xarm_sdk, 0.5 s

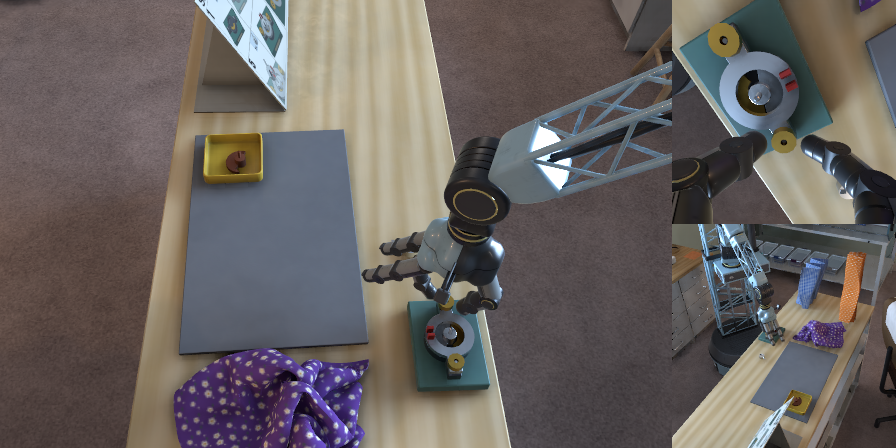R 725 -46 71, 1 0 -100, 99 11 1, 32, tips 0 -28 176, 30 122 159, 0 27 178, -30 120 161. Camera 583 498 952, 33 -51 -80, -83 -56 2
arm.set_servo_cartesian([724.8, -46.1, 70.6, 179.6, 0.3, 96.4])
arm.set_gripper_position(177)
arm.move_thumb(0.0, -28.4, 176.0)
arm.move_index(30.3, 122.4, 159.1)
arm.move_middle(0.0, 26.6, 178.4)
arm.move_ring(-30.3, 120.4, 160.8)

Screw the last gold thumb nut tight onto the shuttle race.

arm.set_servo_cartesian([724.6, -45.6, 70.6, 180.1, 0.3, 149.3])
arm.set_gripper_position(175)
arm.move_thumb(0.0, -28.3, 176.3)
arm.move_index(30.3, 125.1, 156.5)
arm.move_middle(0.0, 27.2, 178.4)
arm.move_ring(-30.3, 124.9, 156.5)
